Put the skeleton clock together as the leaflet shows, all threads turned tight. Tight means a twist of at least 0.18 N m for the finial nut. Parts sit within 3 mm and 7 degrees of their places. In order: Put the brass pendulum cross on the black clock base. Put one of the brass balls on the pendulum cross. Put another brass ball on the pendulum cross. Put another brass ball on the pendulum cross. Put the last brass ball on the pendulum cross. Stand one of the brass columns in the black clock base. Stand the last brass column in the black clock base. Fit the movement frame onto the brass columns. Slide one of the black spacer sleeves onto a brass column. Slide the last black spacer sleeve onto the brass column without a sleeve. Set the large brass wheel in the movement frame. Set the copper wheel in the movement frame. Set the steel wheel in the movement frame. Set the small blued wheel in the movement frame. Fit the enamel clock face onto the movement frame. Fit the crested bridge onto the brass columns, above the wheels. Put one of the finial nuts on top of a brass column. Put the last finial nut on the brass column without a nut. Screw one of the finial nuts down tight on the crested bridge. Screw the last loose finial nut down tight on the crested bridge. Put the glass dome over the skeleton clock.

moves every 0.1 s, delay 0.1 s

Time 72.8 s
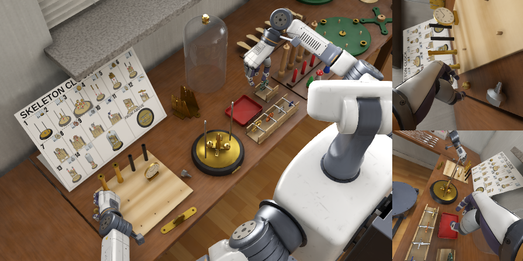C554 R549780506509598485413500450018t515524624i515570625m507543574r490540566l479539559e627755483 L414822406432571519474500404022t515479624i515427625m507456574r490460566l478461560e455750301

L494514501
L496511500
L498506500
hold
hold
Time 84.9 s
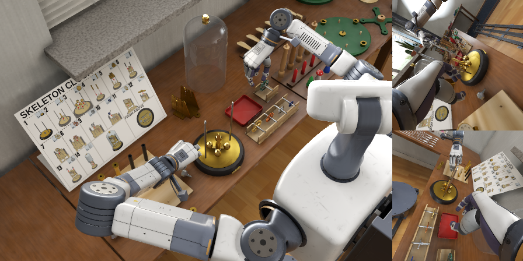C554 R549780506509598485413500450018t515524624i515570625m507543574r490540566l479539559e627755483 L486803440497590543424526440035t515478624i523427626m506428626r490460566l478460559e446707352

L461494492492486487500t500496500i500505500m500505499r500500499l500500499e500489492
L461495492491486487500t500499500m500502500r500500501l500500501e498496488
L461494492491486487500t500497500i500501500e496502483
L460495492491486487500t500502501m500499501e497502486
L460495492492486487500t500497500i500502500m500501500r500500499l500500499e497504487
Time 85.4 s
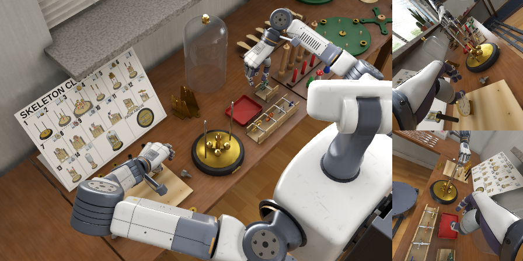C554 R549780506509598484413500450018t515524624i515570625m507543574r490540566l479539559e627755483 L467800436509595531447531421030t515475624i523430625m506431625r490460566l479461560e446702348

L461495492492486487500t500501500i500501500m500500501r499500500l501500500e498503490
L461494492492486487500t500499500r500500501e498503491
L461494492492486487500t500501500r500500501e498505495
L460494493492486487500m500500499e499504497
L460495492491486487500e499506498
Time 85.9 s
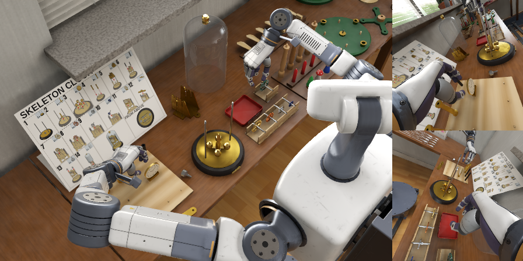C554 R549780506509598485413500450018t515524624i515570625m507543574r490540566l479539559e627755483 L448797432524595521474527407029t515475624i523431625m506431626r490460566l479461560e444704343

L461495492491486487500e498510499
L461495492492486487500e498512499
L461495492492486487500e499512501
L460494492492486487500e499514503
L461495492492487487500e499519505
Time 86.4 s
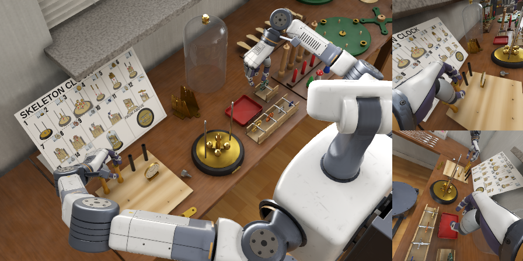C554 R549780506509598485413500450018t515524624i515570625m507543574r490540566l479539559e627755483 L429794428541590515501516401029t515476624i523431625m506431625r490460566l479461560e444708342

L463497492492487488500e499521507
Re500500500 L470502494493489489500e501522508
L478507495495491492500e501522508
L490512497497495495500e501519506
L498512500e501514502
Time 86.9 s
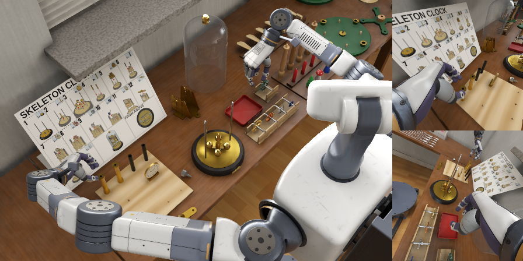C554 R549780506509598485413500450018t515524624i515570625m507543574r490540566l479539559e627755483 L413794424555583514523501403029t515476624i523431625m506431625r490460566l479461560e444718346

L503510501e500510499
L502505501e500506497
L501503500
hold
hold
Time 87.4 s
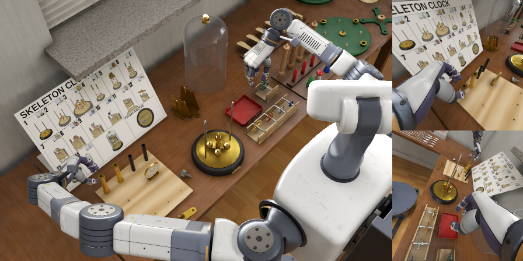C554 R549780506509598485413500450018t515524624i515570625m507543574r490540566l479539559e627755483 L413798424556582514524500403029t515476624i523431625m506431625r490460566l479461560e444723346

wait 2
L504508500e501506495
L508516500500499500500e500512492
L509521500
L507518501
L505515501
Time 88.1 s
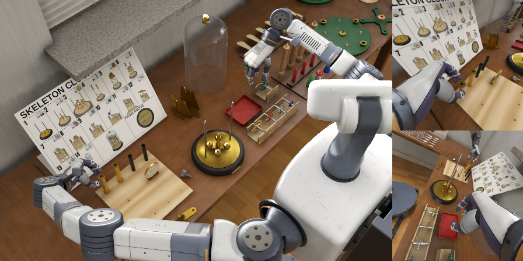C554 R549780506509598485413500450018t515524624i515570625m507543574r490540566l479539559e627755483 L416803424556582514525500403029t515476624i523431625m506431625r490460566l479461560e444727344

L504512501
hold
L501502500
hold
Lt500495500i500505500m500504500
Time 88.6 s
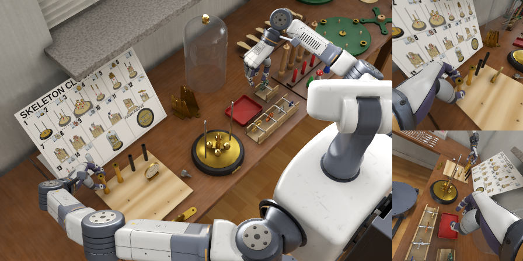C554 R549780506509598484413500450018t515524624i515570625m507543574r490540566l479539559e627755483 L417808425556582515525500403029t515476624i523431625m506431625r490460566l479461560e445729345

hold
Li500505500m500504500
Lt500496500i500505500m500504500
Lt500496500i500505500m500504500
Lt500496500i500505500m500504500
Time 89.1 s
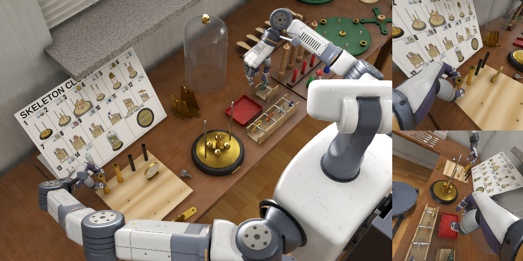C554 R549780506509598484413500450018t515524624i515570625m507543574r490540566l479539559e627755483 L417808424556582515525500403019t515470624i523438626m506436625r490460566l479461560e445729344

Lt500496500i500506500m500504500
Lt500496500i500506500m500504500
Lt500499499i500502499m500499500
Lt500493498i499503498m500502499r500500499l500500499
Lt501486495i498506497m500505497r500500497l500500497
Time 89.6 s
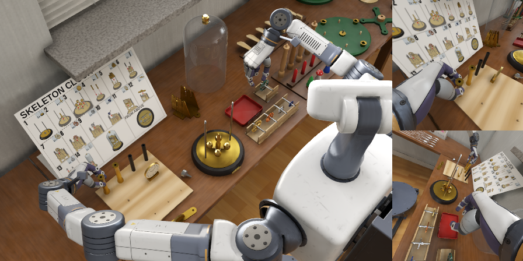C554 R549780506509598484413500450018t515524624i515570625m507543574r490540566l479539559e627755483 L417807424555582515525500403011t515468625i524443626m506440625r490460566l479461560e445729344

Lt502483494i498508497m499508497
L500498500r500500497l501500497
L500494500i499508497r500500497
L500489500m500508497r500500497l501500498
L500486500r500500497l500500498
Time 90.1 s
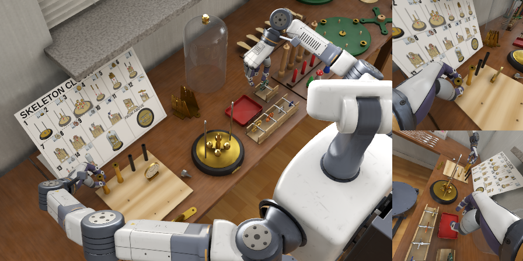C554 R549780506509598484413500450018t515524624i515570625m507543574r490540566l479539559e627755483 L417807424555582514525500403008t515465624i523444625m506440625r490460562l479461556e445729344

L500484500
L501484500r500499497l500500498
L500486501
L500491500
L499495500i498506498m500509496r500499498l500499499
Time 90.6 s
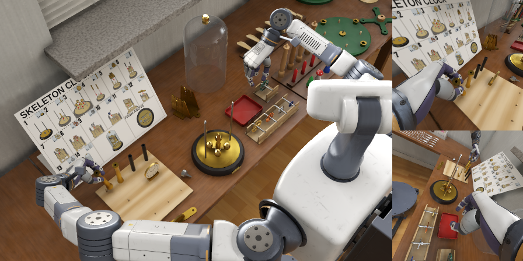C554 R549780506509598484413500450018t515524624i515570625m507543574r490540566l479539559e627755483 L417800424555582515525500403007t515464623i524445625m506440625r490460558l479460553e444724342

L500497500
hold
Lt501486495i499505498r499499499l500499499
hold
hold
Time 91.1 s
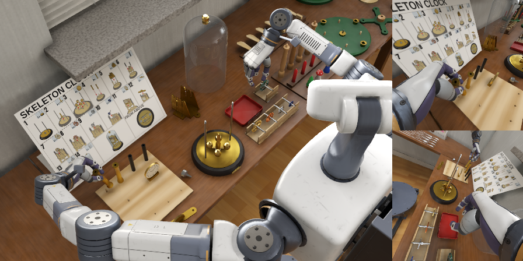C554 R549780506509598484413500450018t515524624i515570625m507543574r490540566l479539559e627755483 L417799425555582514525500403006t516464623i523446625m507440625r490458556l478459552e444723341

L511491499500501500500
L523481499500503501500e497484479
L534471503501506502500
L540467508501508503500
L544465514501511504500
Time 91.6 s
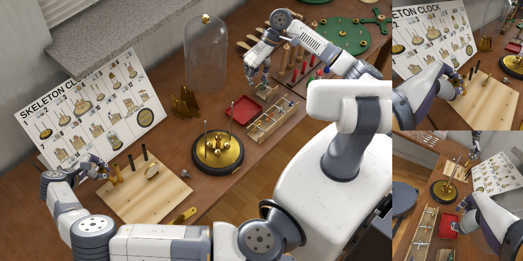C554 R549780506509598484413500450018t515524624i515570625m507543574r490540566l479539559e627755483 L425793424555583513522501402006t516464623i523446624m507440625r490458556l478459551e443718335

L546465518500513504500
L547465520500515505500t500486495i499503499m499510495r500499500
L546465521501515505500
L546465520501515505500
L546465520501515504500
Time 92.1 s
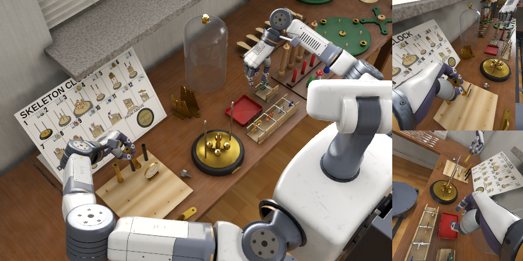C554 R549780506509598484413500450018t515524624i515570625m507543574r490540566l479539559e627755483 L447776432550587502500503400006t516464623i523446625m506440625r490457556l478459551e444704336

L547465520501515505500
L547465521501515505500
L546466521501514505500
L546465521501514505500
L547465520501514505500
